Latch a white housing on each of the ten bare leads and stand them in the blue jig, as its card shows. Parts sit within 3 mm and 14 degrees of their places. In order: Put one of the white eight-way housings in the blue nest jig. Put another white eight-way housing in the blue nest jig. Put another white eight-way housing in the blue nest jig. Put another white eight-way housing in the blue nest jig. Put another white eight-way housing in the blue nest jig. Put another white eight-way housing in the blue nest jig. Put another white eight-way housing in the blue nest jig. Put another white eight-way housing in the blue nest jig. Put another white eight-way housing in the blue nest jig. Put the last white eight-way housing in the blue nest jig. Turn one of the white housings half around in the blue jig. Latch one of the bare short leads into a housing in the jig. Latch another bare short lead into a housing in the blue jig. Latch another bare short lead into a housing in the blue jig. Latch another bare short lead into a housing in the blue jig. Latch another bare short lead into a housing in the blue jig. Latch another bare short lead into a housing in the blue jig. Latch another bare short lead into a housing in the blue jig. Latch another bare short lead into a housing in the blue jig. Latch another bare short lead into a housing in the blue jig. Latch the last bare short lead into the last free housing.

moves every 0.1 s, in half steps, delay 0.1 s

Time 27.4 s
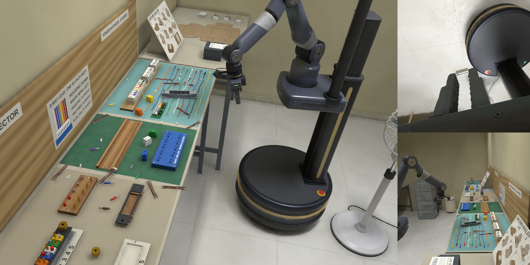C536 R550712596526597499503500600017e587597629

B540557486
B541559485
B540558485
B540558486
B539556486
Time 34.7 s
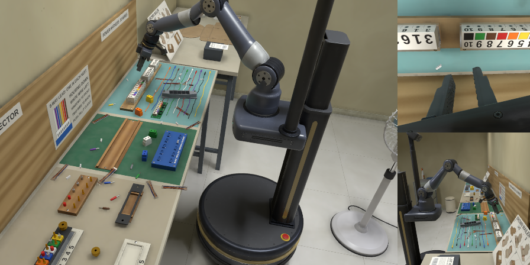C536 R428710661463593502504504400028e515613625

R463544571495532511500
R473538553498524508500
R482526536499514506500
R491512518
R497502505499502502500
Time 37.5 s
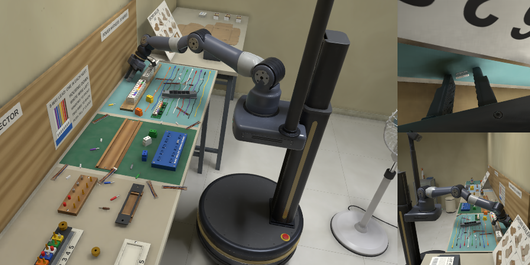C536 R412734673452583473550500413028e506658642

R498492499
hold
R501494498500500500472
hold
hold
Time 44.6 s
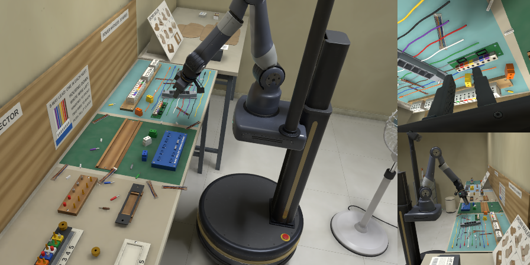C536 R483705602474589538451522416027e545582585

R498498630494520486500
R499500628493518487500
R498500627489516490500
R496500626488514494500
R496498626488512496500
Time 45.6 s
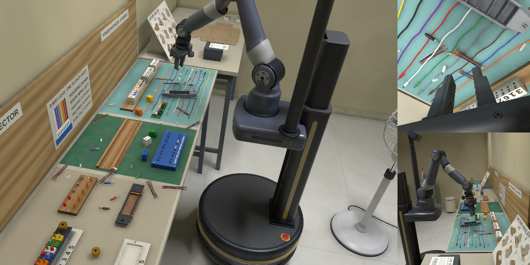C536 R481706670489597522436510424027e538591620

R496526622495498509500
R497538615495498509500
R498546605496498507500
R499546589497498505500
R499536567500498504500
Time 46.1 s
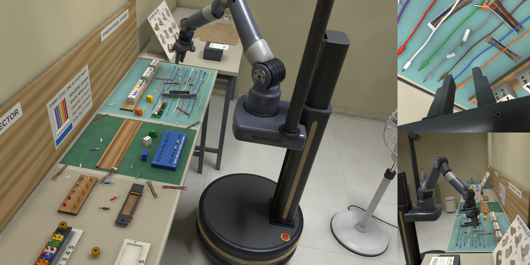C536 R480716700482597517436501423027e534606641

R500526547500500504500
R500512522
hold
hold
hold
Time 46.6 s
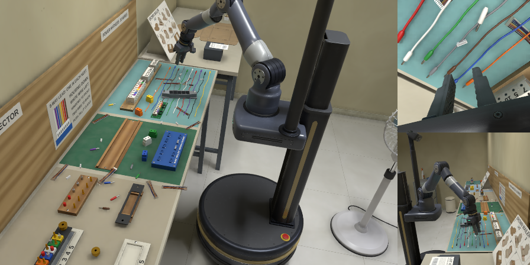C536 R479720707480597516436500423027e534611645

hold
hold
R505510489500496500500
R508524480500492500500
R508540480500488500500
R508550484500488500500
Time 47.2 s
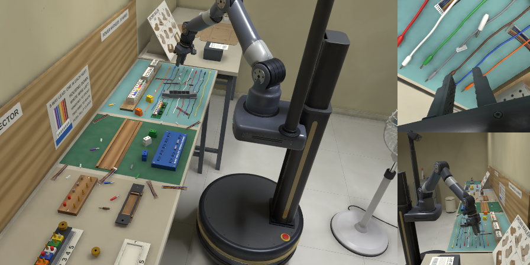C536 R480724704480597516440500420027e533612646

R505548491
R502540496500498500500
R501528498
R501518498
hold
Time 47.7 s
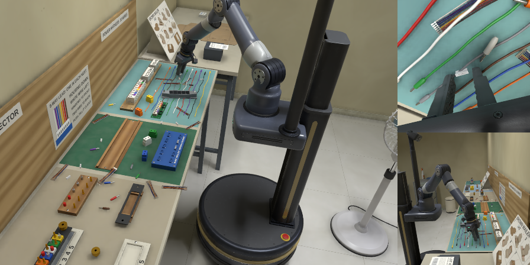C536 R481735703479597514443500418027e531617649

hold
R502496501
R502492501
hold
R501496498502500501473
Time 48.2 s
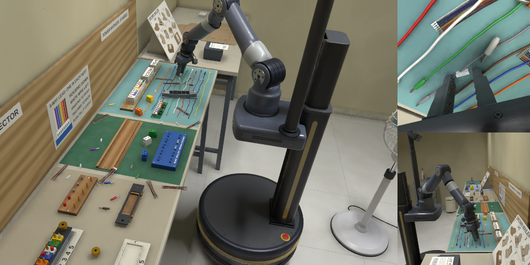C536 R481734703479597514443500418027e531617648

hold
hold
hold
R501492498
R501470498
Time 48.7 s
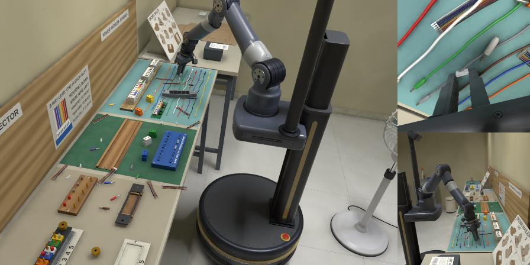C536 R481734703479597515443500418017e532616648

R502446492
R501430467
R503424438
R502434409498500499500
R502452391496500495500
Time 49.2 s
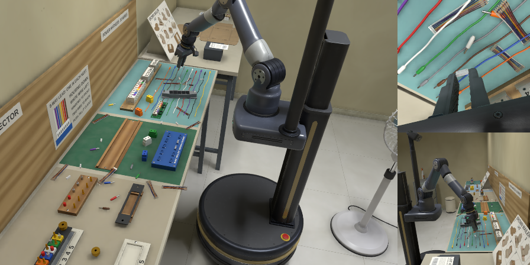C536 R481717691479597515443500418017e536602636

R501466379494498495500
R502476377494498495500
R502486373495498493500
R502494373495498493500
R502498375496498494500
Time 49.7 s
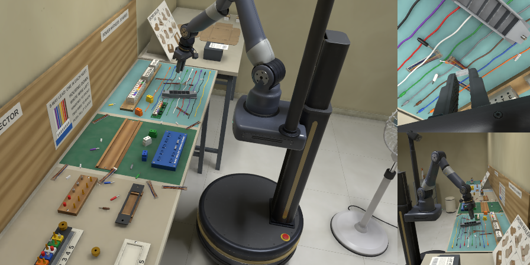C536 R482711657484598511445500417017e538590618

R502500375496496494500
R503500376496494494500
R503500376498494495500
R502500375500492496500
R500502374502490496500
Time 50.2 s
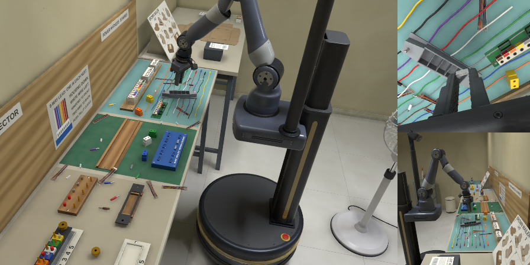C536 R483711623489599510449503414017e539585602

R501500377503490499500
R502500375502488501500
R502500375501486503500
R501500377501486503500
R500500374500486504500
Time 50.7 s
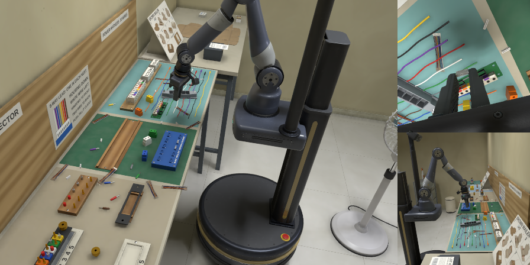C536 R484711589488598512459506409017e541584586

R501500372499484506500
R502500375498484508500
R500502374498484508500
R500506374496486507500
R501512377496486507500
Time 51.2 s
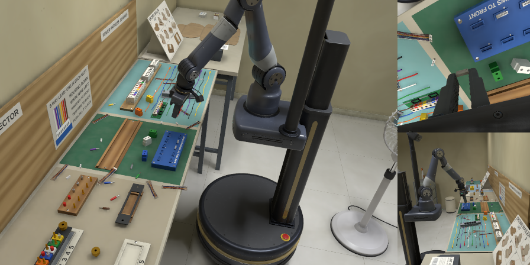C536 R484711555480597510472504404017e542585571

R501520377496486507500
R500528378495486506500
R500536392495488504500
R500540408496490503500
R498542438
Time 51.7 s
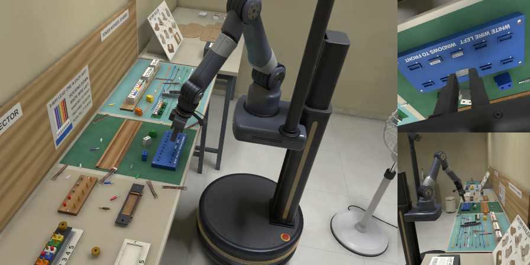C536 R485720524474596505483501401017e538593554

R499540468498496499500
R500524491
R500506500500500500500
hold
hold
hold
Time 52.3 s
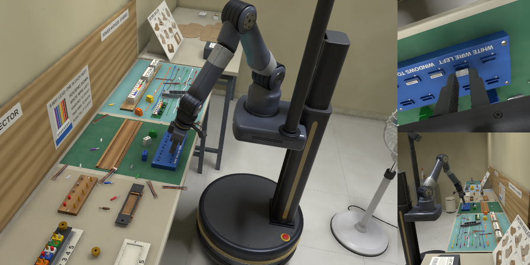C536 R485725520475597504484500401017e535597549

hold
hold
R501498503
hold
R501500503
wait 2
R501502503
R502506501
R500508500
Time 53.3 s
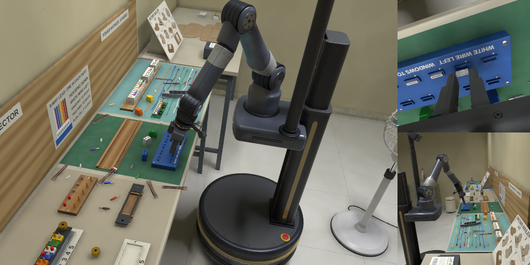C536 R485726521475597504484500401017e534598549

R500508500
R501508503
R501508503
hold
R501502503
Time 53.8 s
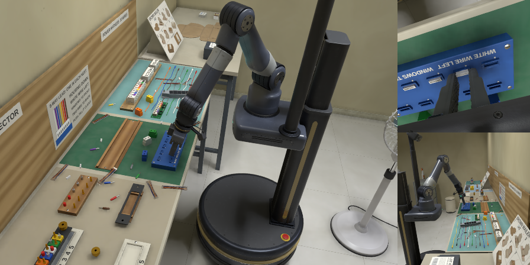C536 R485728520474597504484500401017e533599548

hold
hold
R501500503
R501498503500500500510
R501498503500500500507
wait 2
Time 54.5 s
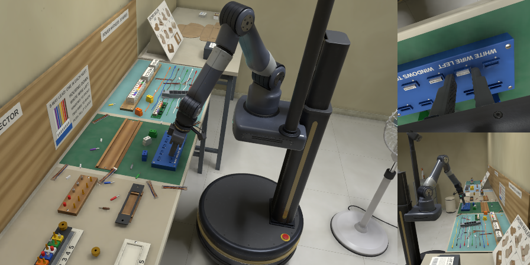C536 R485728521475597504484500401024e533599548

R501494503
R499476511497500501500
R497452523496500503500
R494434546497502505500
R488426571497502505500
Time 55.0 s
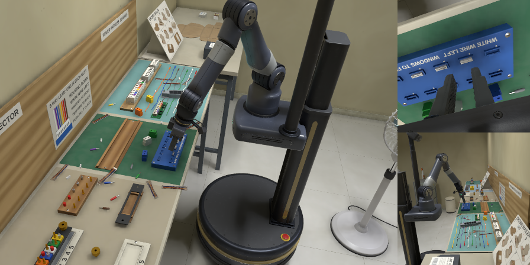C536 R484719526473596503484498401024e537593555

R484430593498502504500
R481442607
R478460617501504498500
R475476622502504496503
R476490625505504496500
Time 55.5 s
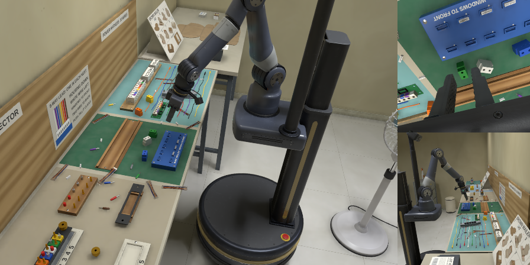C536 R478706554473596502481497402026e544584574

R476498625505502496500
R476500625503502495500
R475500627
R476500625503500499500
R476500625503498499500
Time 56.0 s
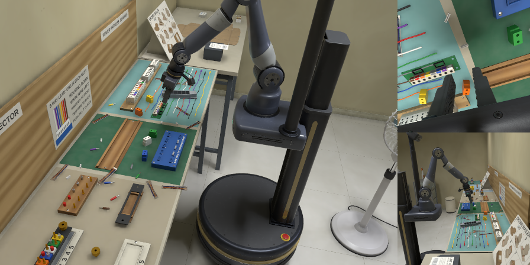C536 R471705588476597504480499402027e540584588

R476500625502498501500
R475500627501498503500
R477504623503498504500
R478510621503498504500
R476524620504496502500
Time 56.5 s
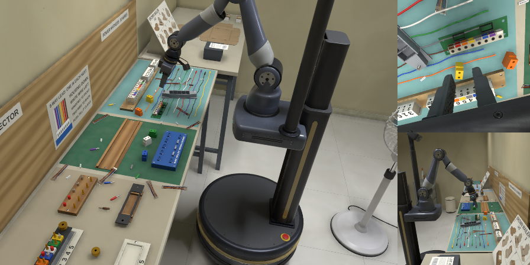C536 R464707622474596504482499402027e535588603

R476536616
R480546600
R485550582500498500500
R488544563
R493532544501500498500
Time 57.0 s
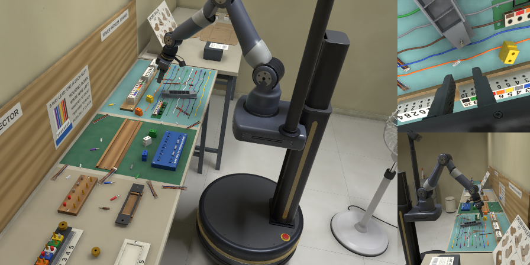C536 R458719647474597504485500401027e525599618

R498516521
hold
hold
hold
R501498498
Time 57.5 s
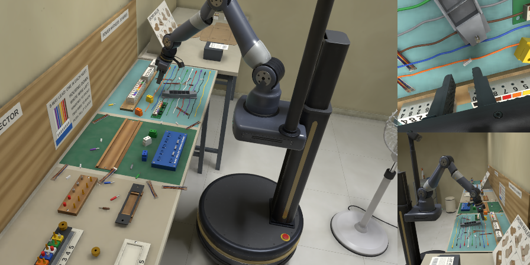C536 R458721650475597504484500401027e523601620

hold
R502498496
hold
R501498498
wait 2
R492504498499490502500
R483510498499480502500
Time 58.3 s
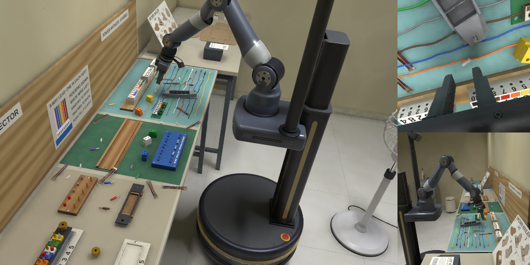C536 R457721649475597504485500401027e523602620

R480516499500468500500
R481520497500458500500
R487530495500462500500
R492540498500470500500
R496542498500484500500
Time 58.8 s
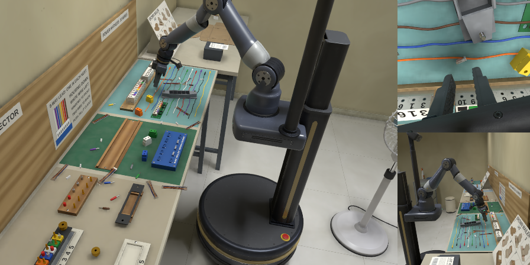C536 R453727649475597495517500401027e518609624

R500536500
R501524498
R502516501
hold
hold
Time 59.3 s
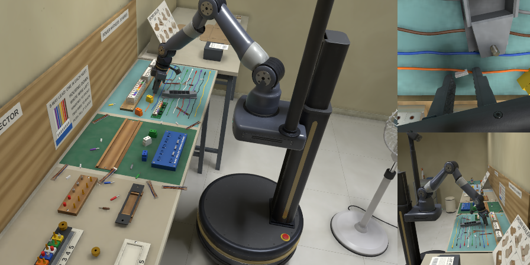C536 R452735649475597494521500402027e515613625

R500496500500498500500
R500492500
hold
R502496501500500500473
hold
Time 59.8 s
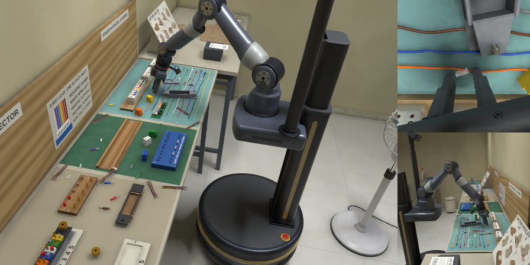C536 R452734649475597494522499402021e515613625

hold
hold
R501494498
R501472498
R504446493
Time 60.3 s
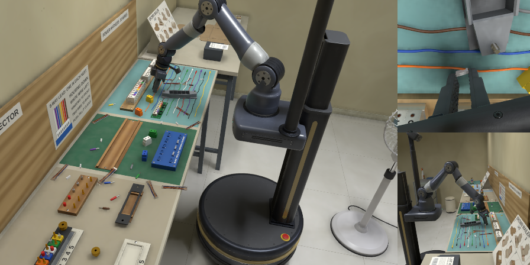C536 R452732649475597494522499402017e516611625

R508424471501502503500
R515418445502506501500
R519430415501508498500
R524448393498508495500
R527466381497510492500
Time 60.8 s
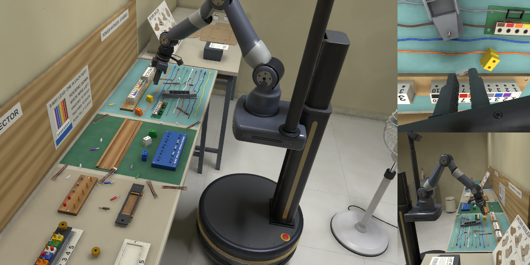C536 R456714631476597496517500401017e526596611

R529480378497512492500
R527490377498514490500
R527496377498514490500
R528500375499514493500
R527500377501514494500
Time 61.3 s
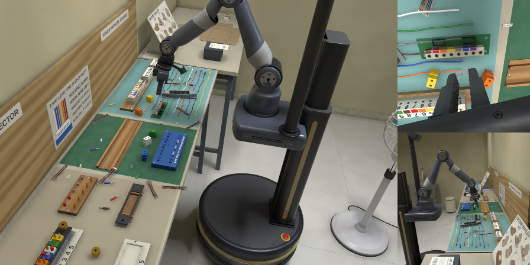C536 R463711597483599499504499400017e530590594

R527498379502514496500
R527500379503514499500
R527498377504514502500
R527498377503512504500
R527498377499512506500
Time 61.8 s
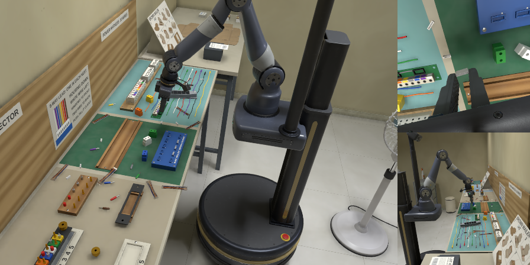C536 R471711564483599505492503400017e534588576

R527500379498510508500
R527502379497508510500
R527506377495506509500
R528516380495506509500
R526526383496504507500
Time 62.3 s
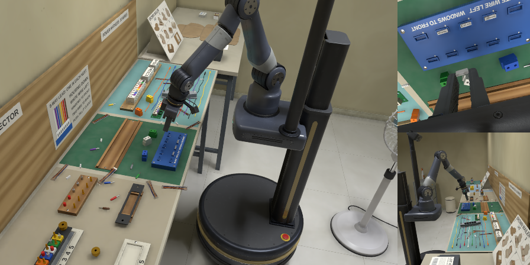C536 R479713530476597505484501401017e538591560

R523536395
R517542414496500503500
R512544446497500501500
R507540474
R501524494
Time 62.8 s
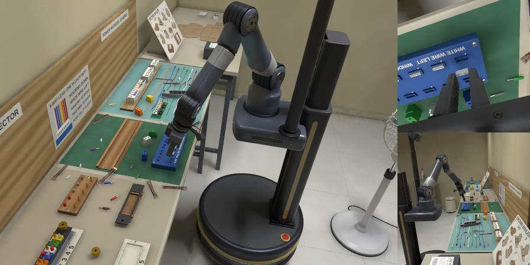C536 R483724510474596504484500401017e535600545

R500508500
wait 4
R501498503
R500498504
hold
hold
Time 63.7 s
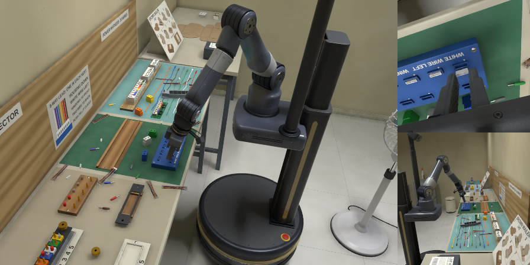C536 R483725511474596504484499401017e535600545

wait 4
R502504501501498498500
R504510500
R504510502
R502508501
R502508501
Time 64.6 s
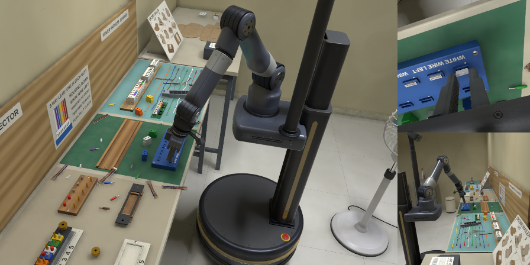C536 R483727511475597504485500401017e534601544

R502508501
R501506503
hold
hold
R504504502
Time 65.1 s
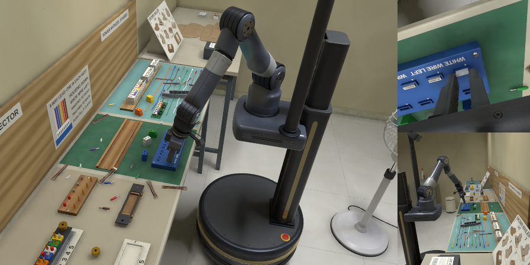C536 R483728510474597504484500401017e533602544

R503502504
hold
R501502503
hold
R500504500
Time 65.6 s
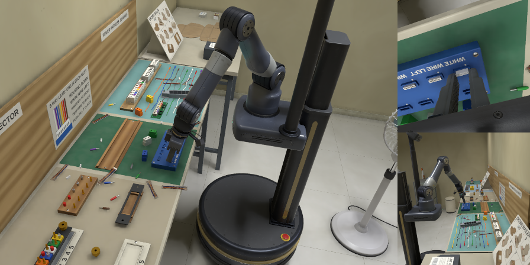C536 R483728510475597504484500401017e533602544

R503504499
hold
R504504502
hold
hold
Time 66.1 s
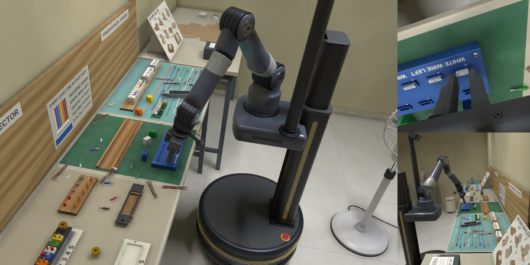C536 R483728510474597504484500401017e533602544

hold
R502500501
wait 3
R502498501500500500510
R502498501500500500507
hold
hold
